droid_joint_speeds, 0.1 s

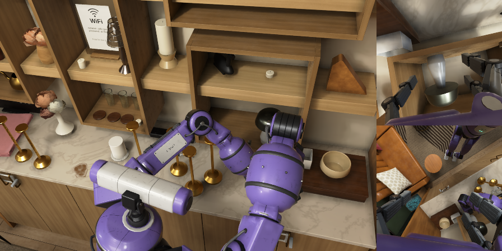R joints 166 69 -118 81 -40 112 -141, 407 -198 1550, 0 0 -100, 0 100 0, 128. L joints 122 35 -127 95 -124 87 -42, 682 180 1164, 66 67 -34, -71 70 0, 113. Torso joints 537. Camera -45 -620 2422, 29 64 -71, 87 -49 -8

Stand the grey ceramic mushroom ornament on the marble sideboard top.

[-0.01, -0.01, 0.00, -0.01, 0.00, 0.00, -0.01, 0.00, -0.07, 0.00, -0.03, -0.19, -0.05, -0.12, -0.10, 0.12, 0.000]
